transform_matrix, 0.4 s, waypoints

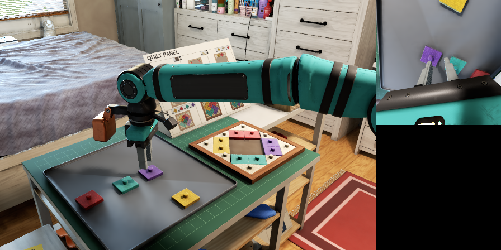R 759 338 924, 0 -1 -100, -64 77 -1, 30. Camera 92 699 1411, 71 -54 -45, -61 -79 -1
matrix: -0.771 -0.637 0.004 0.759 -0.637 0.771 -0.007 0.338 0.002 -0.008 -1.000 0.924; gripper: 0.030

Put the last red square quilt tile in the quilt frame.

matrix: -0.771 -0.637 0.004 0.765 -0.637 0.771 -0.001 0.482 -0.003 -0.003 -1.000 0.915
